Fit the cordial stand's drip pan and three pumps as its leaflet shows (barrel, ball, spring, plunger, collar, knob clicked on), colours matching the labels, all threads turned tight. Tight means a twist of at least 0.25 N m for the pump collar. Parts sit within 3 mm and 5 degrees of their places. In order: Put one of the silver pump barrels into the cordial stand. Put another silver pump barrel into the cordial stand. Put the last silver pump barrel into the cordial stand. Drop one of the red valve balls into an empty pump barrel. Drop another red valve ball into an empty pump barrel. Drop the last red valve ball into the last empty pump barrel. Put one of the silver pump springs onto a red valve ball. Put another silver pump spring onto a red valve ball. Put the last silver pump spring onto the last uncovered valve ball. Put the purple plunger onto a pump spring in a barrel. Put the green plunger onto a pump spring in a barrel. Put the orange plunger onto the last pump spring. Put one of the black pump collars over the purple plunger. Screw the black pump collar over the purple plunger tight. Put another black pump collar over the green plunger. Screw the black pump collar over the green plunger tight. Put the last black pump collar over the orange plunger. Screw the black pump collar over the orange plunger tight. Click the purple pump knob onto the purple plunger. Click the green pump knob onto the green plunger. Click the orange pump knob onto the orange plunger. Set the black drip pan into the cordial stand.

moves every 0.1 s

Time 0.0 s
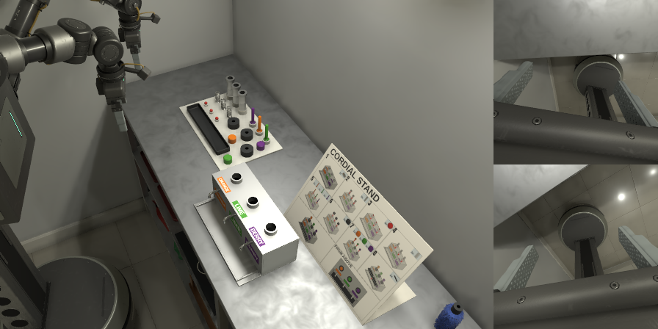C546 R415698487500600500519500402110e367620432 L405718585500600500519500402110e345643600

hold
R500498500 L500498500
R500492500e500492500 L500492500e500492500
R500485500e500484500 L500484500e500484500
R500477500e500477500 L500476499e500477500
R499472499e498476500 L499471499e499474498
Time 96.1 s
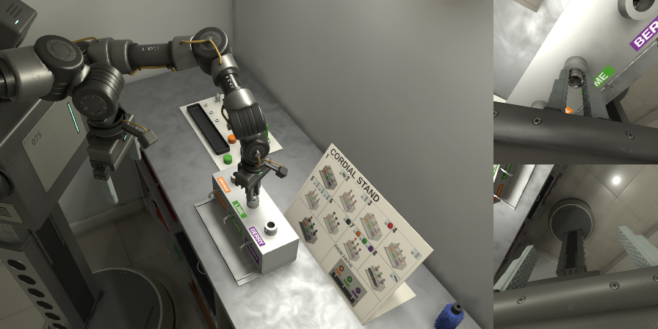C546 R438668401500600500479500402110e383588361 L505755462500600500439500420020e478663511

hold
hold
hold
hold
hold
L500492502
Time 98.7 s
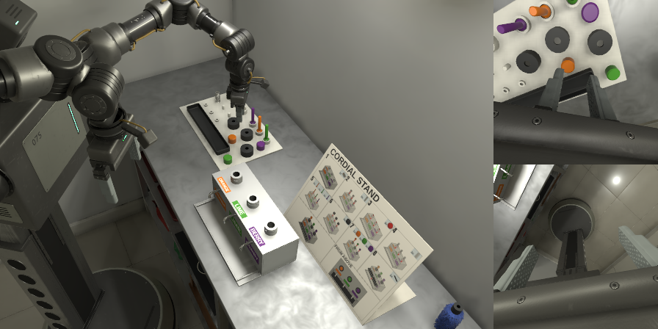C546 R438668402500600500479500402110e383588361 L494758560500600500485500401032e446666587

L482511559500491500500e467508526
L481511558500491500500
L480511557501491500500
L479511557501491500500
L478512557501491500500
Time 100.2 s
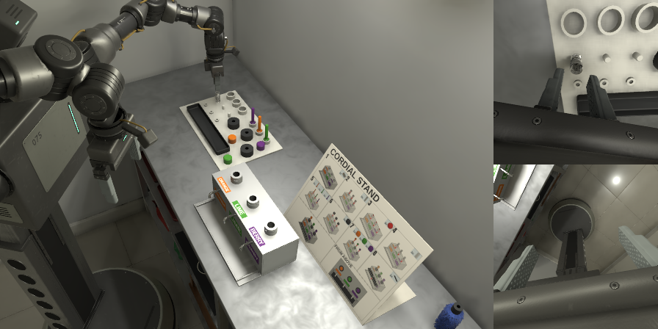C546 R438668402500600500479500402110e383588361 L471772622500600500518500402032e418676604

hold
L500508500
L500517500
L500523500
L501521499
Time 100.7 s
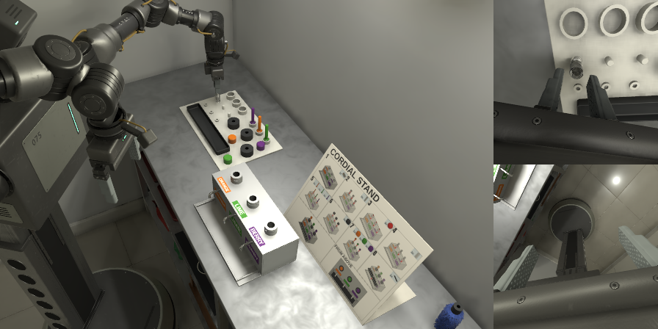C546 R438668402500600500479500402110e383588361 L471777622499600500518500402032e420677603

L500516499
L499510499
hold
L500501500
hold
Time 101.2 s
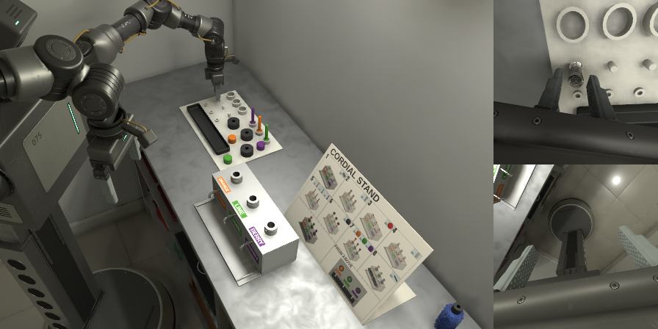C546 R438668402500600500479500402110e383588361 L470781622500600500518500402032e422678603

L500500500500500499468
hold
hold
hold
hold
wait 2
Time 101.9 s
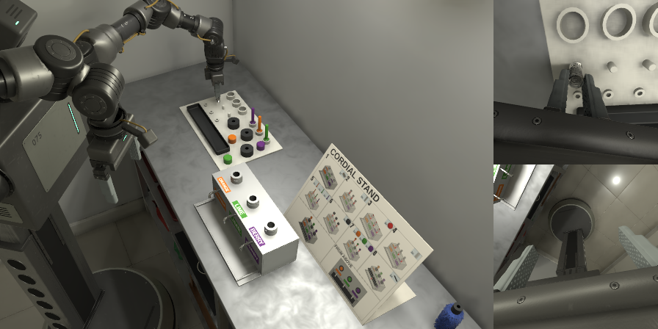C546 R438668402500600500479500402110e383588361 L471781622501600500518500402019e421678603

hold
L500489500
L500477499
L503468495
L506466488500502501500
L513468474500506501500
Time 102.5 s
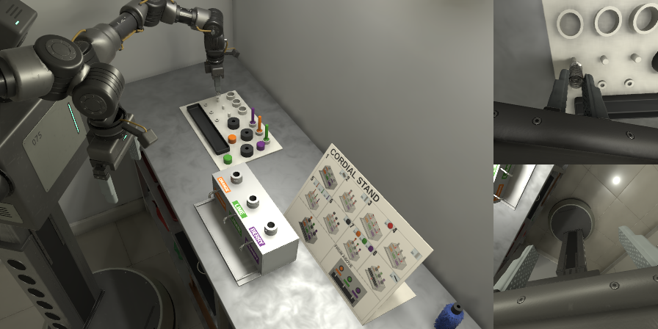C546 R438668402500600500479500402110e383588361 L471771620501600500517500402019e418677605

L520471460500509501500
L525475450500511500500
L526479445499512500500
L524482443499513500500
L523484441499513501500
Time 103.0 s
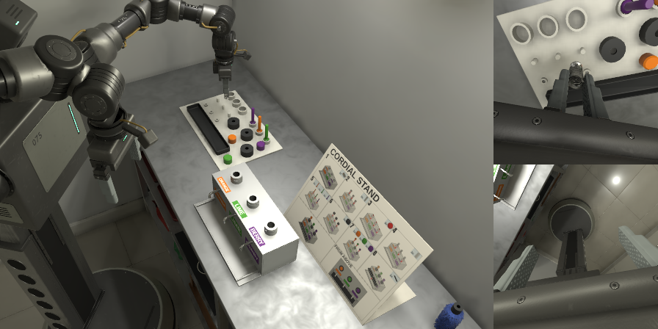C546 R438668402500600500478500402110e383588361 L482760598501600500500500400019e424673602

L521485440500513501500
L520486440500512500500
L517488440500512500500e529488482
L516488439499513500500e531484478
L515489438499513500500e533485475
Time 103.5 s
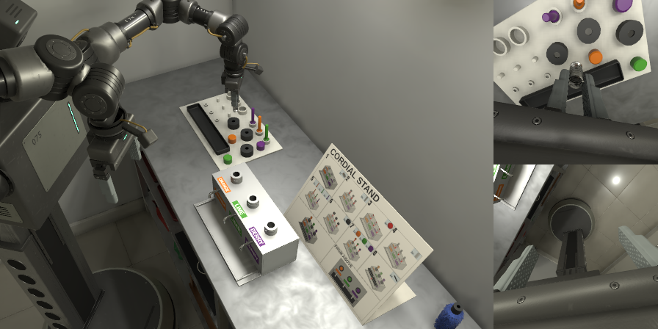C546 R438668402500600500478500402110e383588361 L491754570500600501479501402019e439668593

L513489437499513500500e533486472
L511489436500512500500e533481469
L509491437500512500500e532481466
L508490437500513500500e532484463
L507491437499513500500e530490463
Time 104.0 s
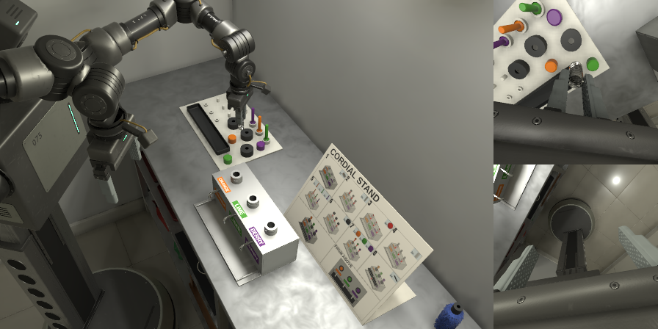C546 R438668402500600500479500402110e383588361 L496749540500600501460501409019e454660578

L505491436499513500500e529490460
L503492436499512500500e528491457
L501493436500512500500e526490455
L500492436500512500500e524491453
L499493436500512500500e521485449
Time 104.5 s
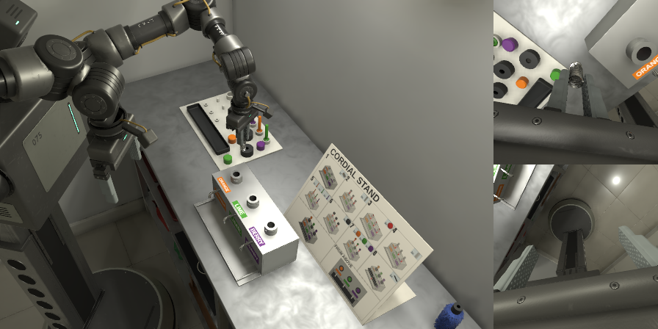C546 R438668402500600500479500402110e383588361 L497745509500600500442501419019e467655557

L498493440500511500500e517485450
L497495451499509500500e512487458
L497496464499506500500e508495471
L499498481
L499499493500501500500
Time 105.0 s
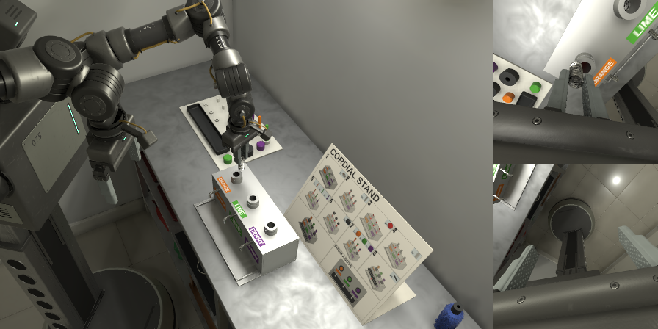C546 R438668401500600500478500402110e383588361 L496743488500600500432500427019e473650539

hold
hold
hold
hold
hold
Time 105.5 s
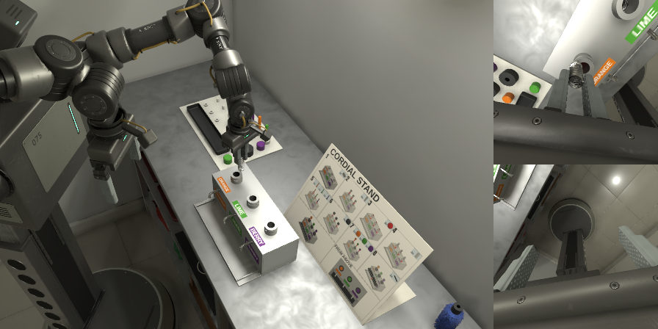C546 R438668401500600500479500402110e383588361 L496743488500600500432500427019e473651539

hold
hold
hold
L496502498
L492504496
L490505495
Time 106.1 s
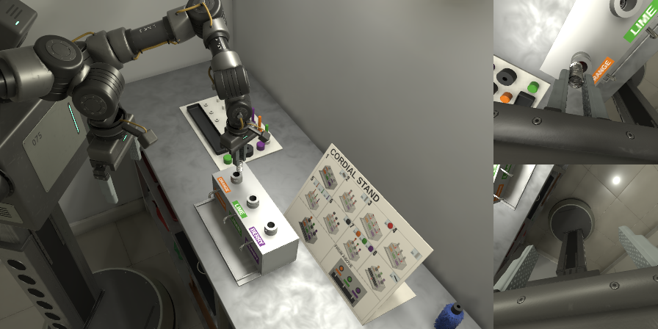C546 R438668401500600500479500402110e383588361 L494744487500600500432500427019e473651539

L491505496
L494505498
L497506499
L499506500
L500506500
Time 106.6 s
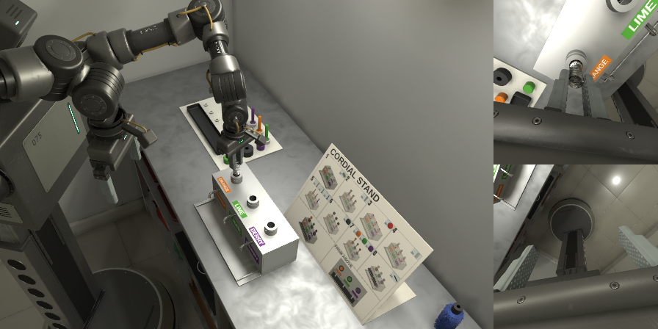C546 R438668402500600500479500402110e383588361 L492747486500600500432500427019e473653539

L500506500
L500505500
hold
L500501500
hold
hold
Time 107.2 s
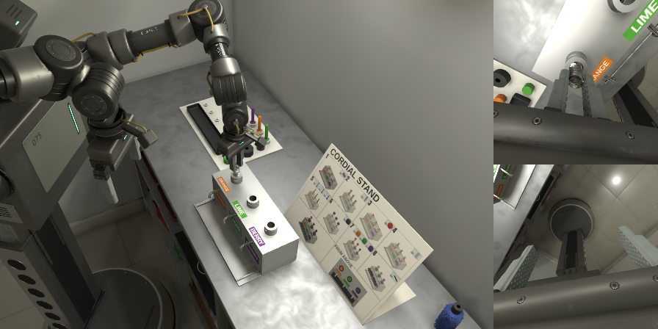C546 R438668402500600500479500402110e383588361 L492748486500600500432500427019e474654538

L499509500
L499517500
L500520500
L501516500500500500513
L500510500
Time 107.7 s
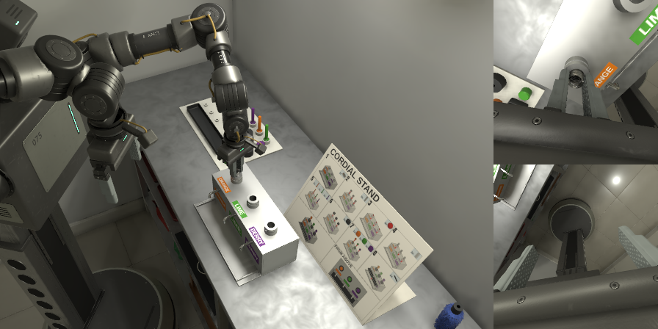C546 R438668402500600500479500402110e383588361 L492755486500600500432500427022e475658538

hold
hold
hold
hold
hold
L500490501
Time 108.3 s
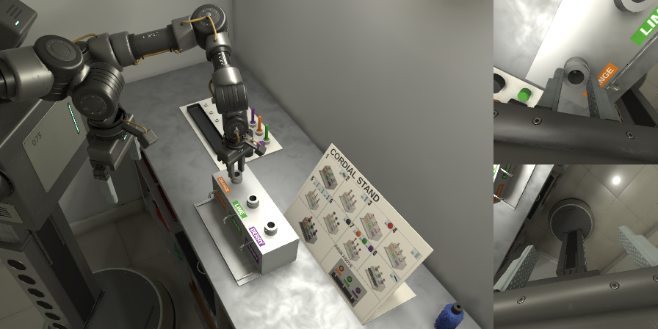C546 R438668402500600500479500402110e383588361 L492756486500600500432500427032e475659538

L501481505500499500500
L503476519500497500500e491482520
L505480536500494500500e487486532
L507489551500491500500e484493542
L508496560500489500492e481499547
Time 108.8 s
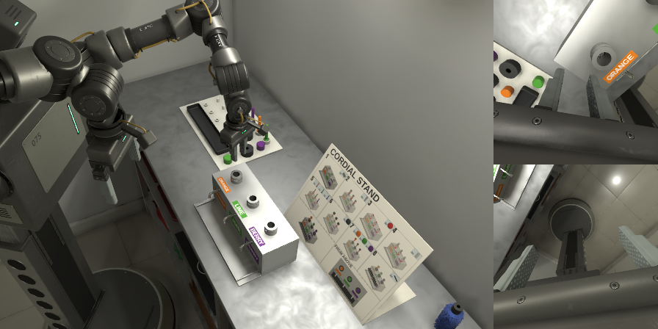C546 R438668401500600500478500402110e383588361 L494747500500600500438500421032e471654548

L509502565500488500500e479504548
L509505565500488500500e478507545
L509508563500488500500e478507540
L509509563500488500500
L508510563501489500500
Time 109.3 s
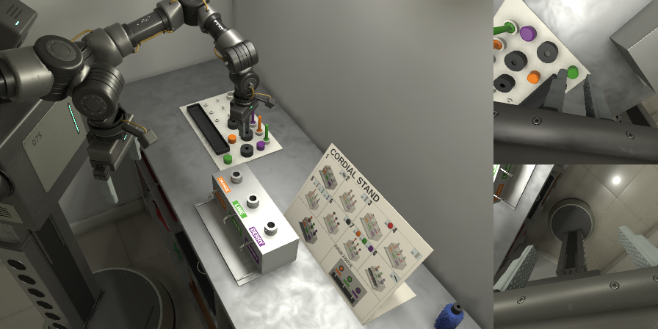C546 R438668401500600500479500402110e383588361 L499750531500600499455499411024e460657569

L508511564501489500500
L509513563501488500500
L509513563500488500500
L509513562500488500500e486509517
L508514562500489499500e488513515
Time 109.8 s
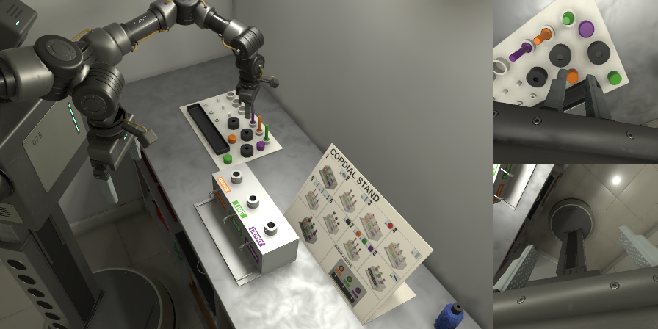C546 R438668402500600500479500402110e383588361 L503756561499600499473499404024e452663581

L508514561501489499500e491514511
L508514559501489500500e495515507
L507512548501491500500
L506508535501493500500
L503505518
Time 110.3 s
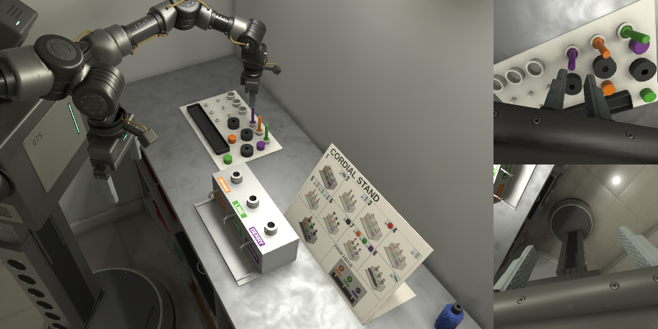C546 R438668402500600500479500402110e383588361 L507762584499600500487500401024e450668583

hold
L500500500500500499500
hold
hold
L500508500
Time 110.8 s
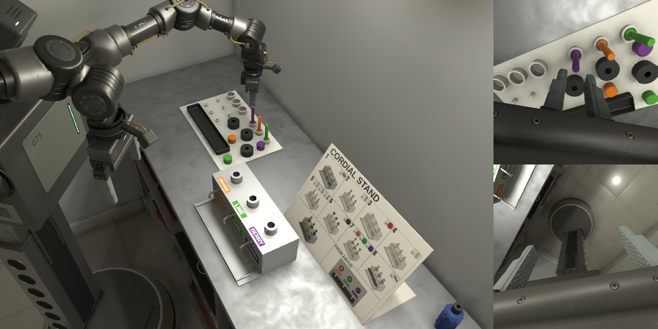C546 R438668402500600500479500402110e383588361 L507762584500600500487500401024e450669584

L499516500
L499524499e503516499
L500525499e504520499
L500525500
L500522500
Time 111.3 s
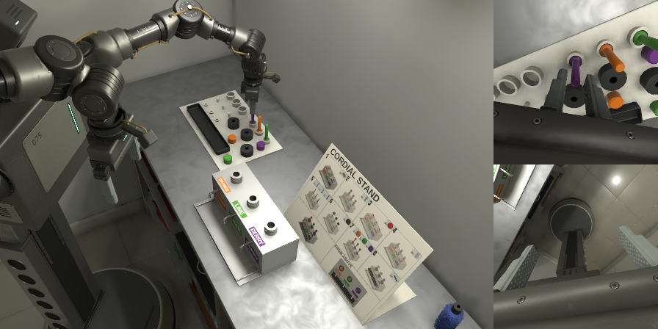C546 R438668402500600500479500402110e383588361 L507773584500600500487500401024e451676583

L500515500
L500509499
L500504500
hold
hold
L499500500500500500476
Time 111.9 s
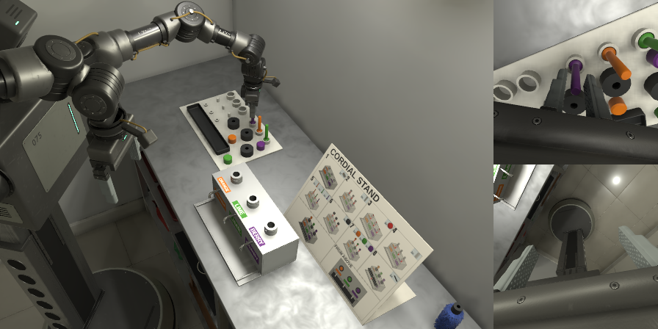C546 R438668402500600500478500402110e383588361 L507777584500600500487500401024e452679582

hold
hold
L500499500
hold
hold
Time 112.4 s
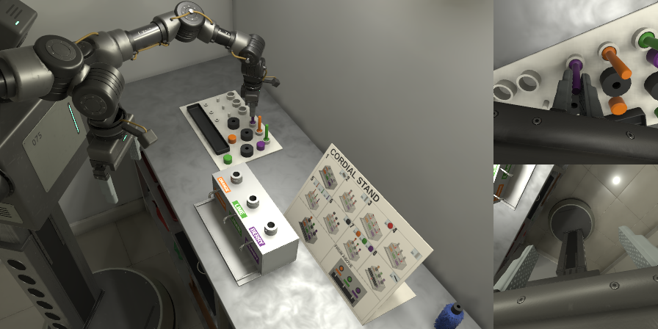C546 R438668402500600500479500402110e383588361 L507777584500600500487500401011e452678582

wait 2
L500489500
L500476500
L500462500
L500455497
L500455490
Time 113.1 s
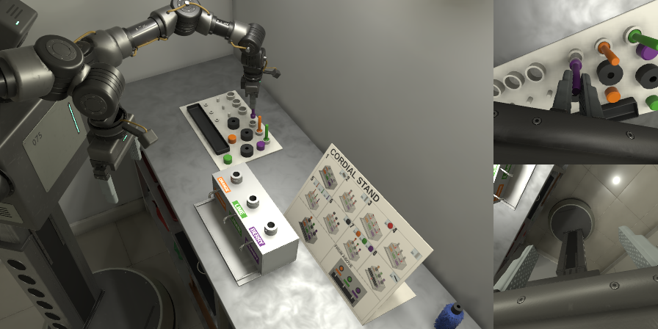C546 R438668402500600500479500402110e383588361 L507765584501600500487500401011e450673584

L501459478500501501500
L503466463500502501500e505479493
L506471449500503501500e510477487
L506477441500504500500e515480482
L506480438500504500500e517483479
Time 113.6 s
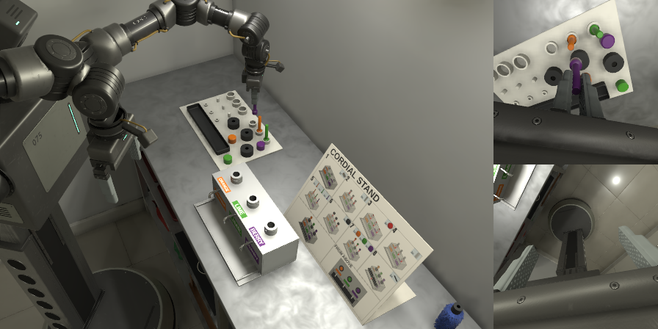C546 R438668402500600500479500402110e383588361 L508749566500600500484500401011e452663581

L505484438500503500500e519486476
L505486437500503500500e521484471
L505488436499503500500e521483468
L506490437499504500500
L506490436499504500500
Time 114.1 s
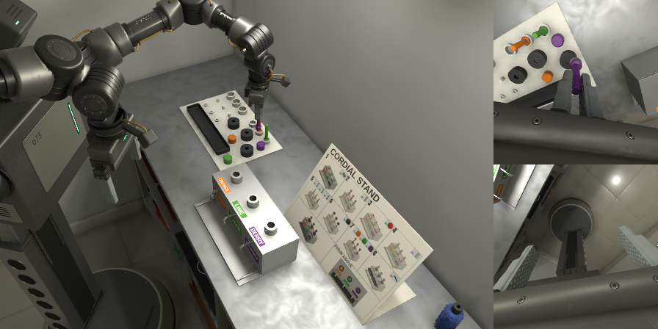C546 R438668402500600500479500402110e383588361 L511742537501600500479500402011e461655567

L505492436500503501500
L505492436500503501500e521488454
L506493435500503500500e519486451
L506493436500504499500e517489450
L506494436499504500500e515495450
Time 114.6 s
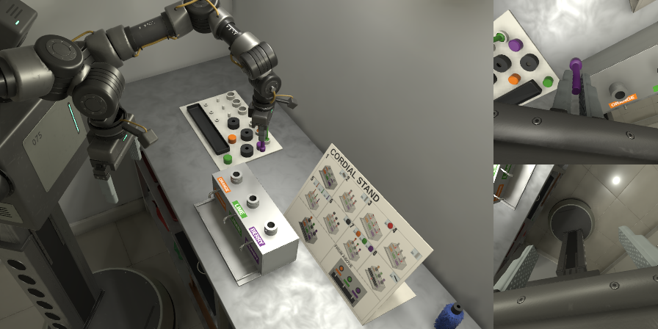C546 R438668402500600500479500402110e383588361 L513739506500600501473501404011e471651546

L506495436499504500500e513498449
L506496436500503500500e511499445
L506496436500503500500e509501442
L505497436500503500500e506503440
L505498436500504500500e502504438
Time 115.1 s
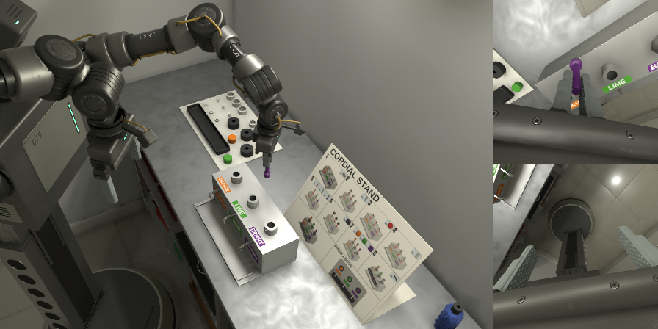C546 R438668402500600500479500402110e383588361 L516737476499600500468500405011e476651519

L505499435500504499500e498505435
L506500437500503499500e494509432
L506501440500503499500e489512432
L505503451e488514443
L503505465500502500500e489513457
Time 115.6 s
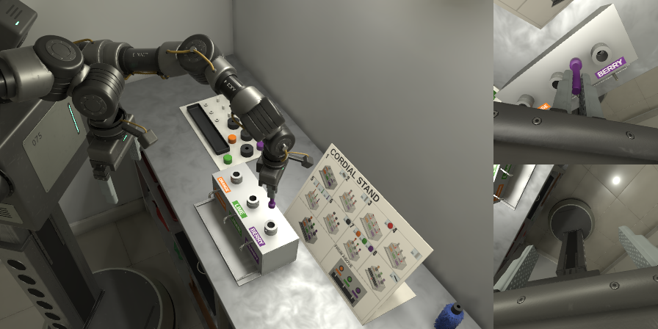C546 R438668401500600500479500402110e383588361 L518737447500600500463500407011e472655487

L502504482
hold
hold
hold
hold
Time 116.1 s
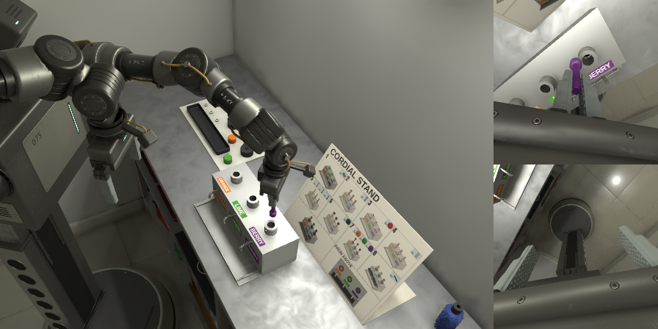C546 R438668402500600500479500402110e383588361 L519738443500600500462500407011e470658480

L498502494
L497504488
L496506485
L497506486
L498507492
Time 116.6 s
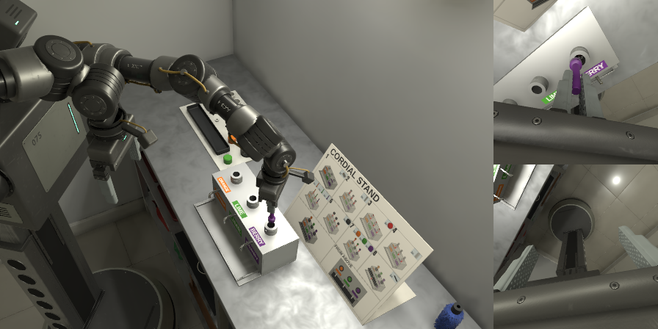C546 R438668401500600500478500402110e383588361 L518740438500600501462500407011e468660475

L500508496
L500510500
L500510501
L500507501
hold
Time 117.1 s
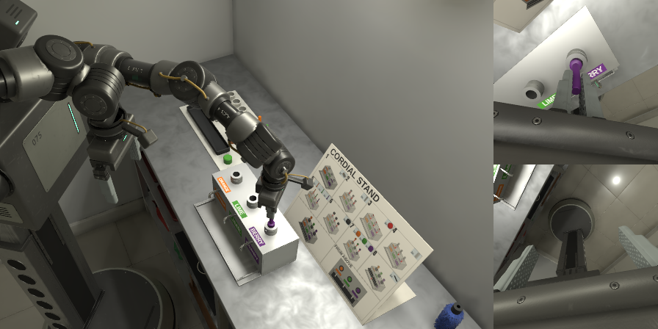C546 R438668402500600500479500402110e383588361 L518744437500600501462500407011e468663474

hold
hold
L500507500
L500514500
L500517500
L500512500499500500513
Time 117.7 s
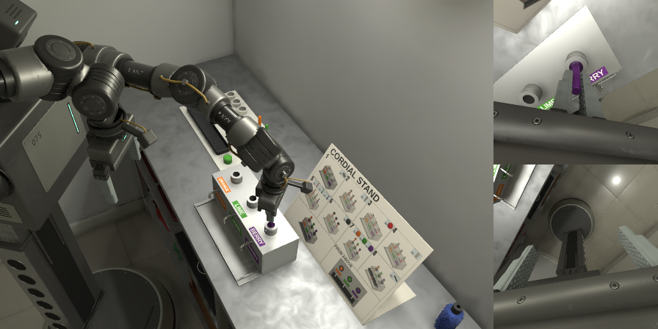C546 R438668401500600500479500402110e383588361 L518749437500600500462500407011e469666474

L500506500
hold
hold
hold
hold
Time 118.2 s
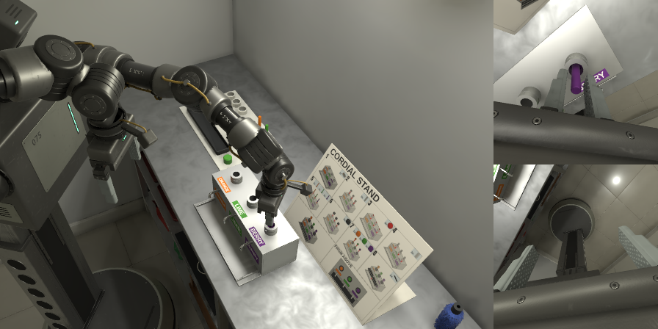C546 R438668401500600500479500402110e383588361 L518750437500600500462500407024e469667475

L500489500
L500477500
L500467502
L499467506
L499473520
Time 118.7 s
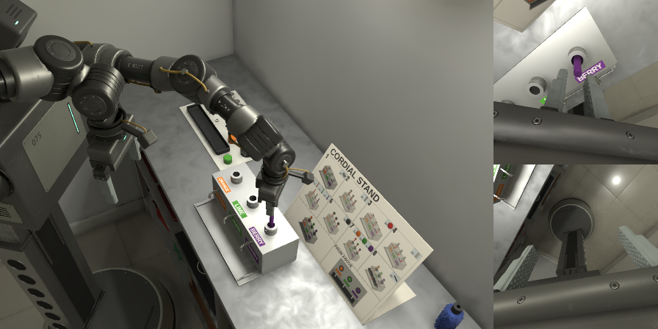C546 R438668401500600500479500402110e383588361 L518739438500600500462500407024e469660476

L500482536e512474544
L501493553500499500500e516478563
L501500562e515488568
L500506566500499500500e512496569
L500509566e507498565
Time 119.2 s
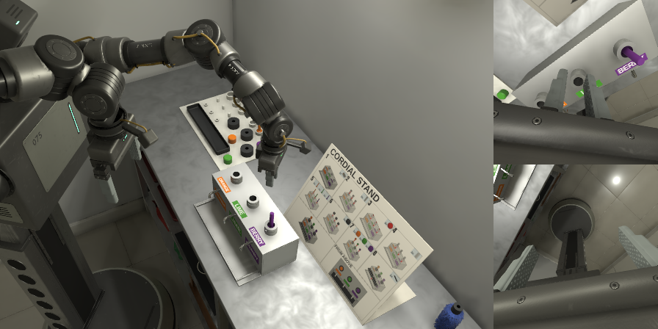C546 R438668402500600500479500402110e383588361 L518737464500600500463500407024e475652503

L500511564
L500512563500499500500
L500514562
L500515564
L500516564501499501500
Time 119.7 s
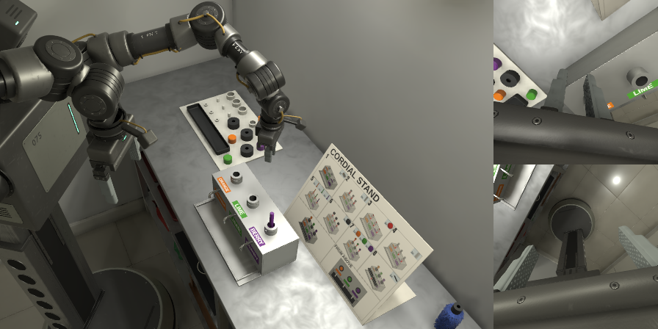C546 R438668401500600500478500402110e383588361 L518743494500600500464500407024e475654531

L500516564e491507544
L500516562500499500500e490507541
L500516562e488507541
L500517562500499500500e487508538
L500518563
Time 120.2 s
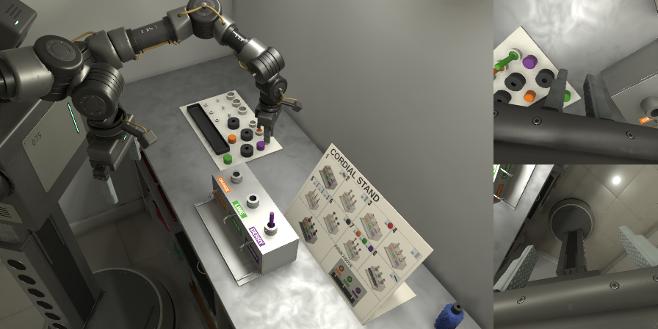C546 R438668401500600500478500402110e383588361 L519751524500600500465500406024e470658551

L500518563e487516533
L501518562e487520531
L501519561500499500500e488517526
L500518558e489517522
L500515549e491516518
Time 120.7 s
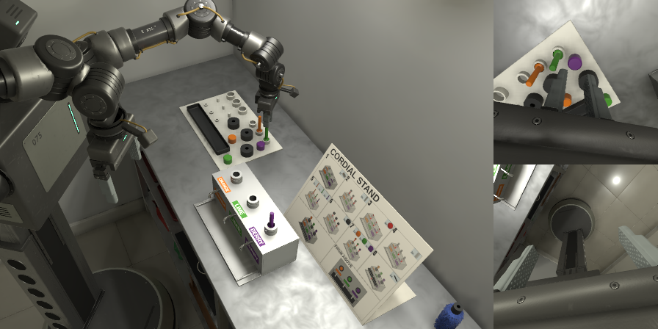C546 R438668402500600500479500402110e383588361 L519760553500600499466499406024e465666565

L500510535501499499500
L500505519
L500502507
hold
hold
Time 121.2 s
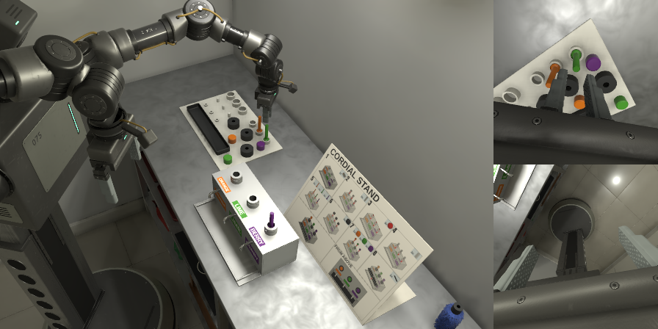C546 R438668401500600500479500402110e383588361 L519762560500600500467500406024e463669568

hold
hold
L500508500
L500517500
L499524500
